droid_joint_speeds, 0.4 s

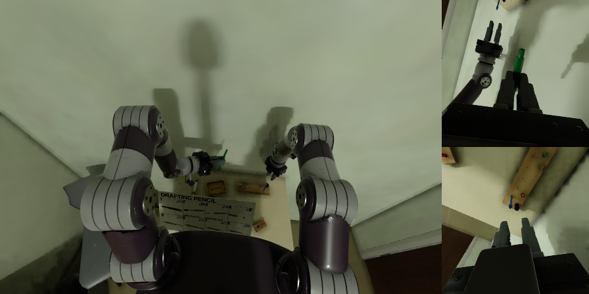R joints 1 57 19 77 0 27 -130, 511 -192 167, -1 0 -100, 77 63 0, 23. L joints 9 21 48 106 -66 -63 12, 453 65 340, 52 -75 -42, 79 60 -10, 12. Torso joints 862. Base. Camera 19 10 972, 63 8 -78, 13 -99 0

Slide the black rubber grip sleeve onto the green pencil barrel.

[0.00, 0.00, 0.00, 0.00, 0.00, 0.00, 0.00, 0.75, 0.21, 0.07, 0.13, -0.17, -0.62, -0.46, -0.74, 1.00, 0.000, 0.000, 0.000, 0.000]
